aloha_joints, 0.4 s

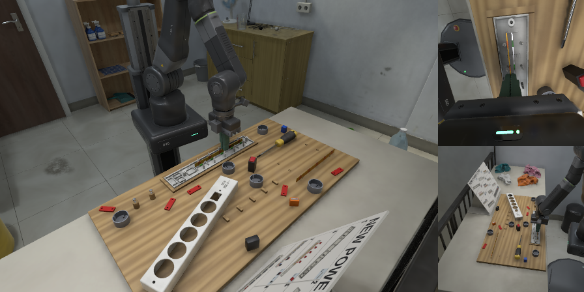R joints -24 32 117 0 31 -76, 389 74 39, 0 0 -100, 99 17 0, 1. Torso joints 424. Base. Camera 1012 -306 556, -71 41 -58, 52 86 -3
[-0.416, 0.556, 2.038, -0.002, 0.546, -1.322, 0.01, 0.424, 0.000, 0.000, 0.000]

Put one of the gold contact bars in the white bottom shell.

[-0.416, 0.558, 2.036, -0.002, 0.546, -1.321, 0.08, 0.424, 0.000, 0.000, 0.000]
